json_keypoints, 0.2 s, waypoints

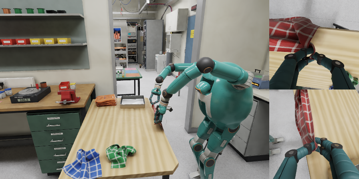R 517 -137 98, 34 47 -81, 94 -21 27, 0, tips 0 -1 141, 12 6 145, -12 3 144. L 551 146 78, 27 -5 -96, -2 100 -6, 0, tips 0 3 141, 12 -8 145, -12 -4 145. Base. Camera 808 1114 668, -9 -94 -32, -99 10 -2
{"right": {"points": [476.4, -193.2, 195.9, 507.7, -134.7, 95.4, 526.5, -138.8, 100.8], "thumb": [0.0, -1.1, 140.7], "index": [11.5, 5.8, 145.4], "middle": [-11.5, 3.0, 143.9]}, "left": {"points": [519.3, 152.5, 193.4, 551.3, 155.9, 77.4, 551.7, 135.9, 78.6], "thumb": [0.0, 3.1, 141.2], "index": [11.5, -7.6, 145.1], "middle": [-11.5, -3.9, 144.6]}, "base": [0.0, 0.0, 0.000]}

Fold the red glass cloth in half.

{"right": {"points": [481.6, -194.2, 193.3, 511.4, -135.1, 92.7, 530.3, -139.2, 97.9], "thumb": [0.0, 18.7, 127.6], "index": [11.5, -14.6, 134.0], "middle": [-11.5, -13.8, 134.1]}, "left": {"points": [523.3, 154.4, 190.9, 555.0, 158.1, 74.8, 555.4, 138.2, 76.0], "thumb": [0.0, -17.2, 128.2], "index": [11.5, 14.1, 133.7], "middle": [-11.5, 14.0, 134.2]}, "base": [87.8, 0.0, 0.000]}
